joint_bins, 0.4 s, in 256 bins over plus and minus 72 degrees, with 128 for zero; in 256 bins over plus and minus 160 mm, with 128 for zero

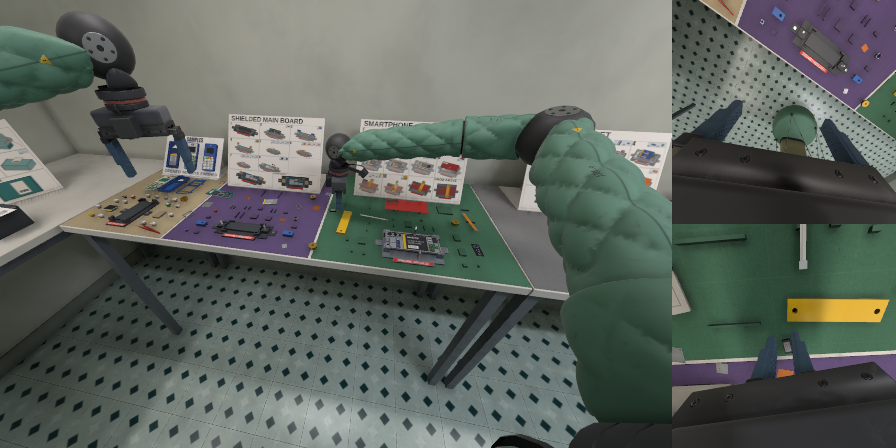R joints 102 36 -109 94 -82 78 -24, 838 -147 32, 0 0 -100, -98 18 0, 20. L joints 111 57 -89 114 -73 102 -122, 670 286 278, 0 0 -100, 0 -100 0, 110. Torso joints 537. Base. Camera 148 -13 487, 78 -14 -62, -17 -98 0

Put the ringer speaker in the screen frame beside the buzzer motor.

126 126 128 127 127 127 129 47 128 128 128 128 128 128 128 255 128 128 128 128
